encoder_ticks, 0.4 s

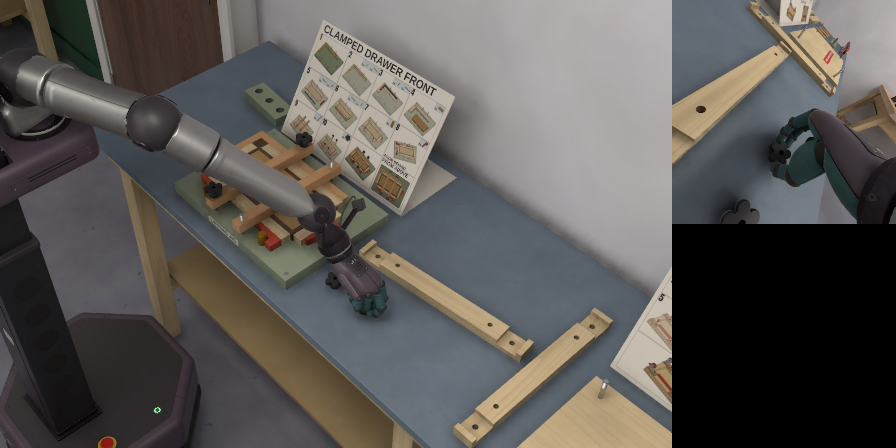R joints 75 84 31 49 100 -30 -115, 378 -657 24, 0 1 -100, 17 -99 0, 29, tips 15 23 124, 24 67 125, 6 66 125, -10 40 63, -21 40 57. Torso joints 830. Base. Camera -448 -1492 1440, 47 53 -71, 74 -67 0
2906,3001,2401,2605,3185,1711,742,29,15,23,124,24,67,125,6,66,125,-10,40,63,-21,40,57,830,0,0,2048

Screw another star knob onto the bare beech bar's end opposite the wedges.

2913,2974,2410,2626,3192,1699,735,14,16,37,121,23,59,123,6,59,123,-10,40,59,-21,40,54,830,0,0,2048
